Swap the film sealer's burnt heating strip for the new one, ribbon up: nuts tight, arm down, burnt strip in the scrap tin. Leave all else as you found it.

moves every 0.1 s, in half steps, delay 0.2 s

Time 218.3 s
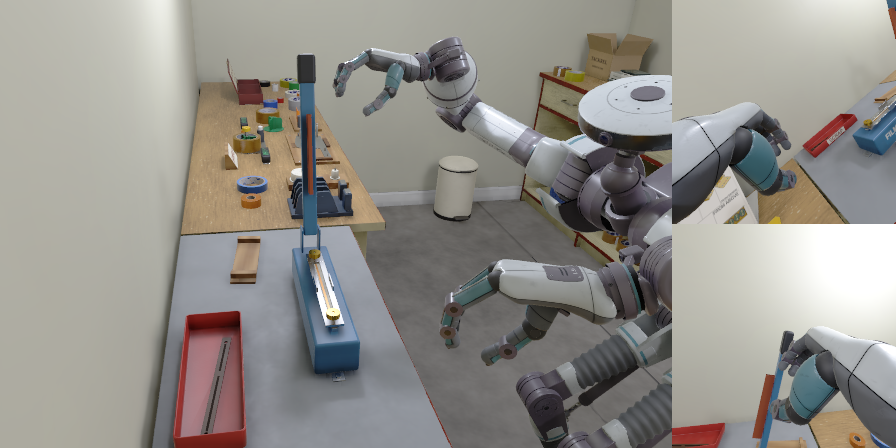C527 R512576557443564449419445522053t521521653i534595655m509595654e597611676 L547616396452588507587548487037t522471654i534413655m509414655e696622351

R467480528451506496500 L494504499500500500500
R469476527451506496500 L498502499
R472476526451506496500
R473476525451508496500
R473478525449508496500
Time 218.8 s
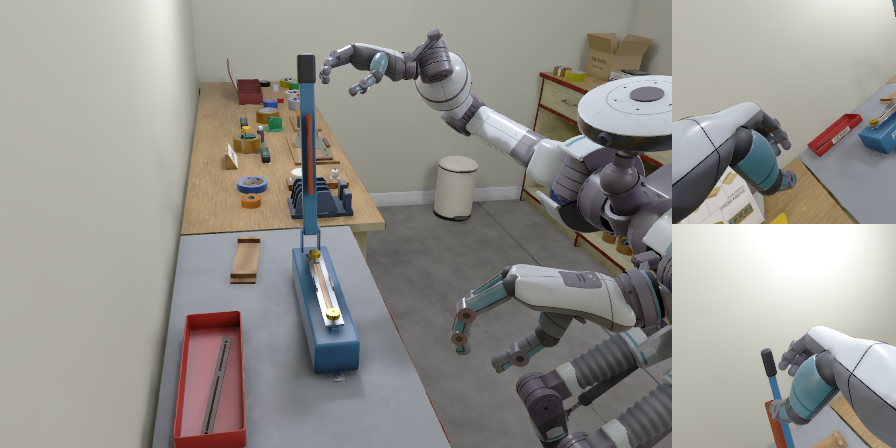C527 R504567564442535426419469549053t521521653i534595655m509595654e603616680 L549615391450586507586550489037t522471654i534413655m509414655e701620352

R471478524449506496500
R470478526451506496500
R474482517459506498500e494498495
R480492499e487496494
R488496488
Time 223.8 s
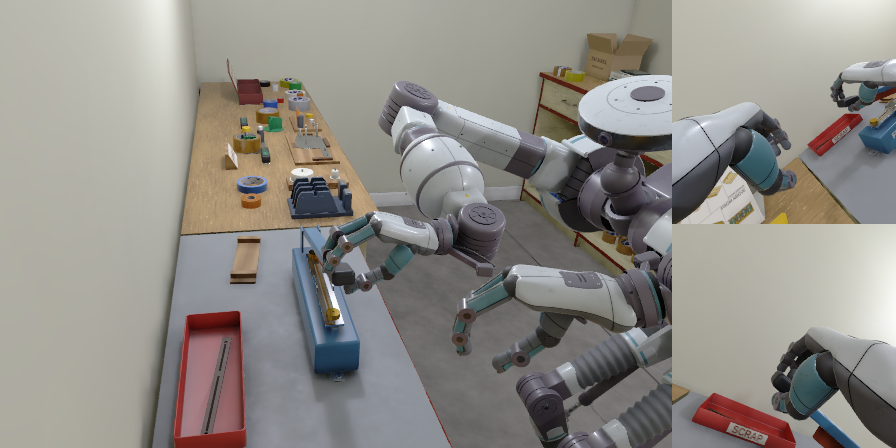C527 R507624449425562479437422495034t523532653i534589655m509585654e543588574 L549615391450587507586550489037t522471654i534413655m509414655e701620352

R508562493521498499500e498512472
R507542499513498495500t499529490i497477493
R508520502507498495500
hold
R506502505503498495500
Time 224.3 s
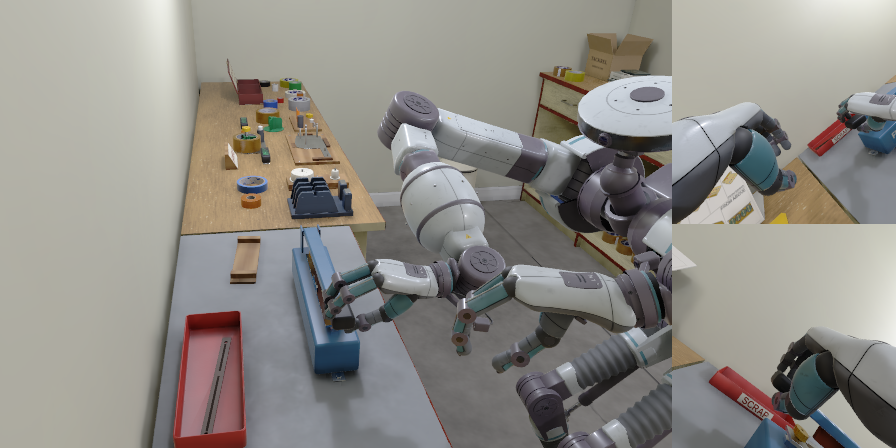C527 R507644446422562492441422479034t523532653i534589655m509585654e542592563 L549615391450587507586550489037t522471654i534413655m509414655e701620352

hold
Rt498522494i498483496m500489497
R506498505501496494500t499507498i499494499m500496499
Rt500499500i500501500m499500500
Rm500501500
R505500503501502494500t499500500
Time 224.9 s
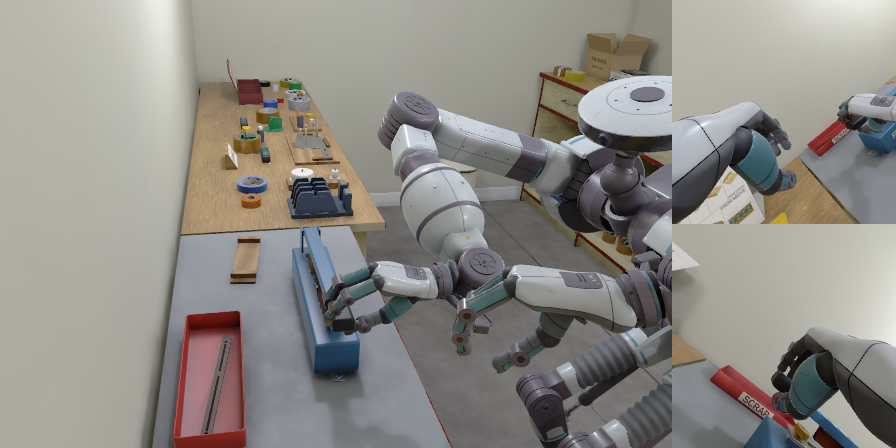C527 R507644446422562492441423478035t523532653i534590655m509585654e542592563 L549615391450587507586550489037t522471654i534413655m509414655e701620352

R505496504499504488500t499500500i500499500m500501500
R506490505495502482500t499498500i500502500m500503500
R509484509494500480500t499493500i500505500m500507500e500494527
R511480510495502478500t499492499i500505499e500492527
R516478508498502472500t499494500i500501499e503488521
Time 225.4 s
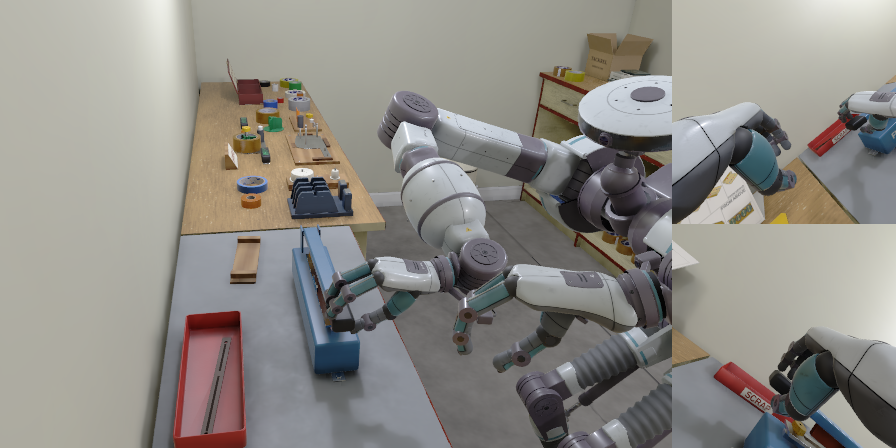C527 R509643447427568492435427479041t523528653i534593655m509588654e542592566 L549615391450586507586550489037t522471654i534413655m509414655e701620352

R522480504503502466500t499498500i500498499e504488515
R521486503506502463500i500498500e504490511
R515500501506502465500e500498509
R508518502504502478500
R502532501
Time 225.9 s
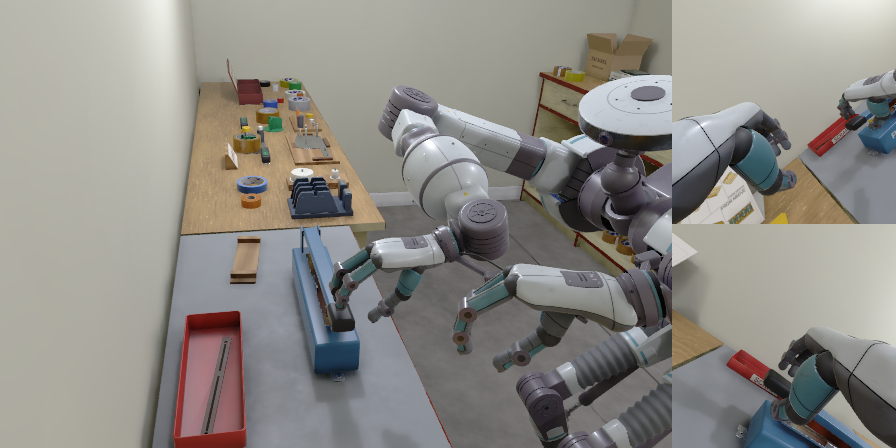C527 R515639449448585494417448480053t521521653i534595654m509594654e543590571 L549615391450586507586550489037t522471654i534413655m509414655e701620352

R500544500
R498548499
R496550500i499497500m500499501e495518497
R494550499
R494538499i499495500
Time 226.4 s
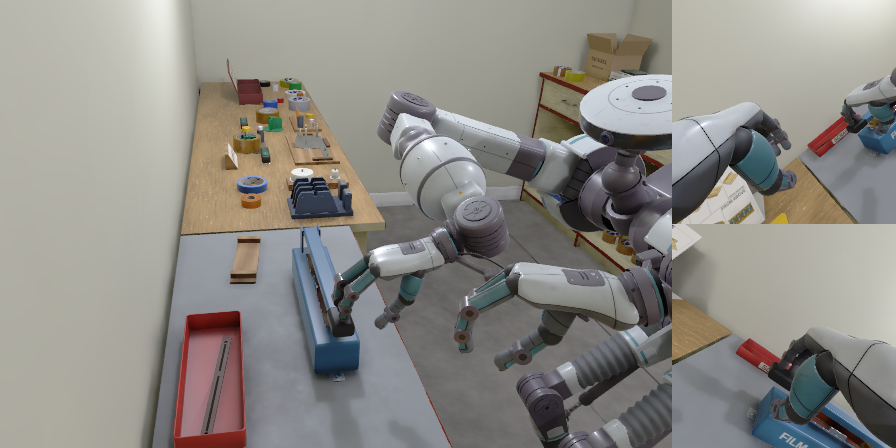C527 R517645449455589495413455480055t521521653i534597654m509596654e541593570 L550614392450586506586550489037t522471654i534413655m509414655e701620352

R493532501i500494500m500496502
R491512500
R493488501t500496500i499497500m500499502
R496458503e508472511
R506430505499500497500t500497500i500503500m500502500e513458515
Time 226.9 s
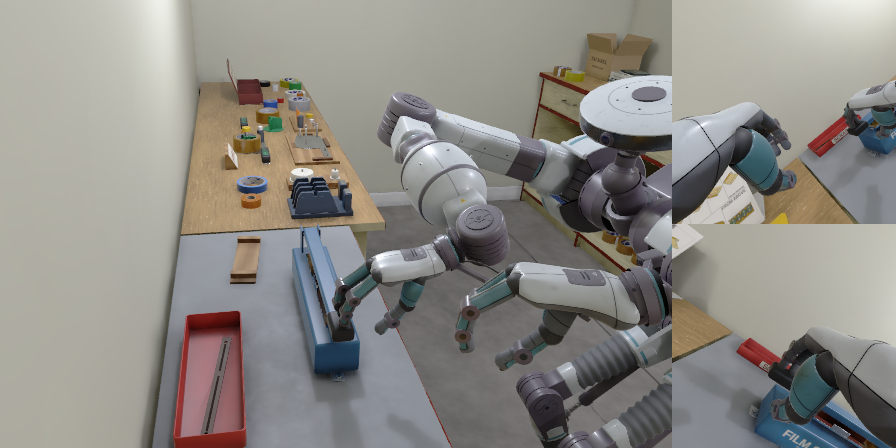C527 R517647449453588495414453480055t521521653i534597655m509597654e541594570 L550614392450586506586550489037t522471654i534413655m509414655e701620352

R529420514496500503500i501503500m500502499e514456522
R544430523496500505500i501503500m500502499e513464524
R551438527495500506500i500502500e512468526
R554446530494500508500e513470524
R556448531494500508500e516466523
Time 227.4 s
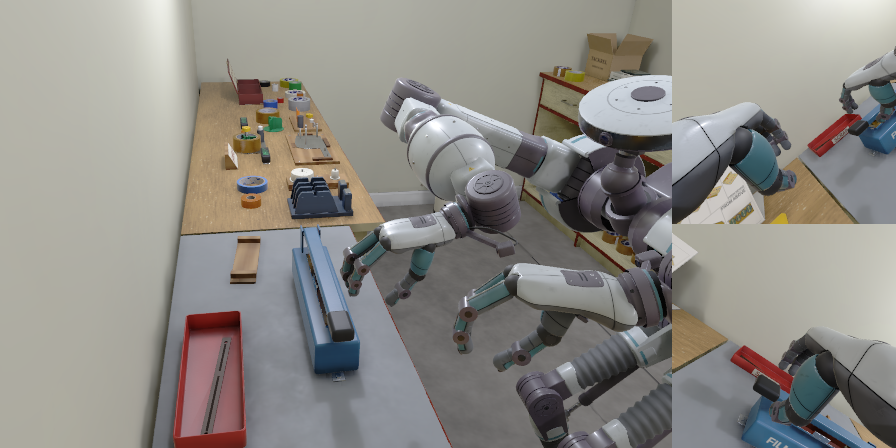C527 R521631452454588493414453481059t521518653i534597655m509598655e544585574 L549614391450586507586550489037t522471654i534413655m509414655e701620352

R555450528497500507500e516464523
R535468519497500505500
R513490506
hold
hold
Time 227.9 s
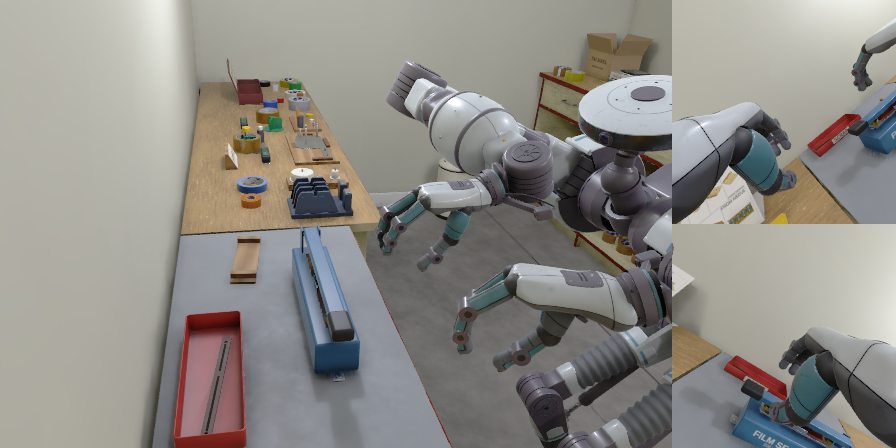C527 R534618459448585489417447483060t521518653i534598655m509598654e548577580 L549614392450586507586550489037t522471654i534413655m509414655e701620352

hold
hold
R502498501
hold
hold
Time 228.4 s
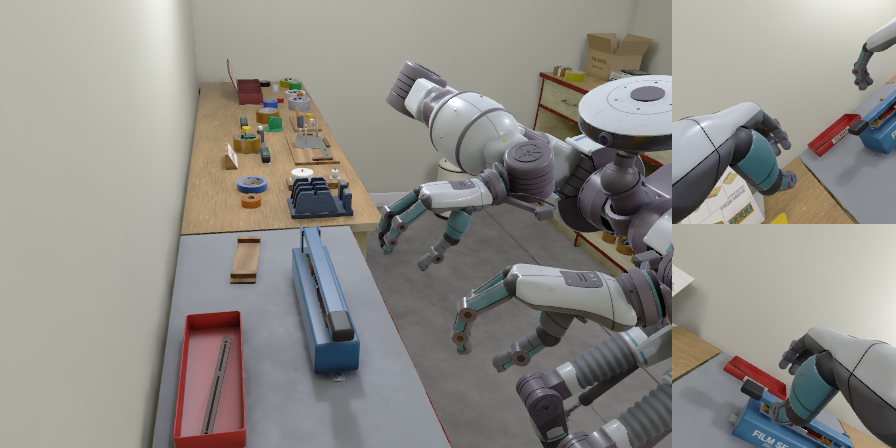C527 R534618459448585489417447483060t521518653i534598655m509598654e548577580 L549615391450586507586550489037t522471654i534413655m509414655e701620352

hold
hold
hold
hold
hold
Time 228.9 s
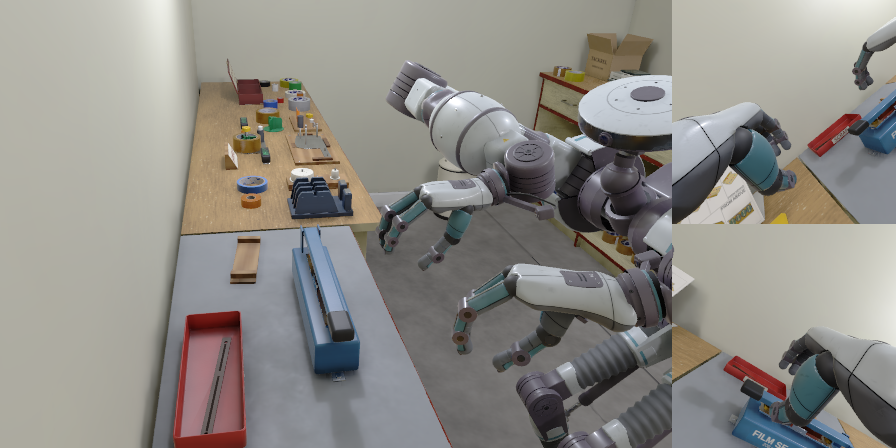C527 R534618459448585489417447483060t521518653i534598655m509598654e548577580 L549615391450586507586550489037t522471654i534413655m509414655e701620352

hold
hold
hold
hold
hold
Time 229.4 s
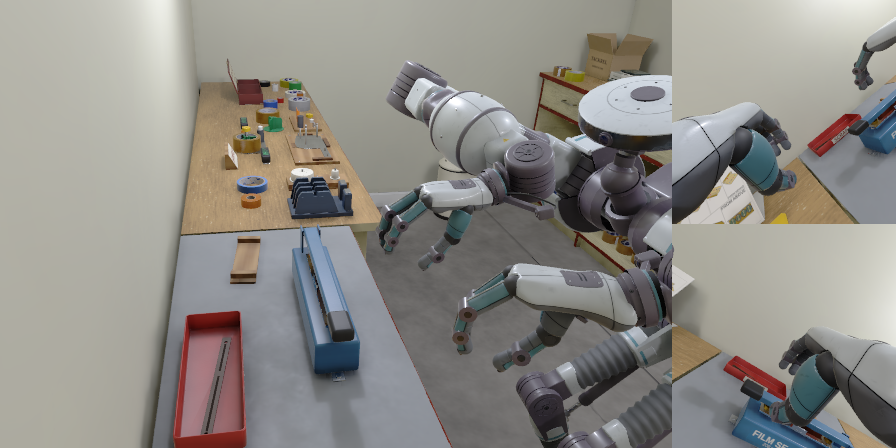C527 R534618459448585489417447483060t521518653i534598655m509598654e548577580 L549615391450586507586550489037t522471654i534413655m509414655e701620352

done
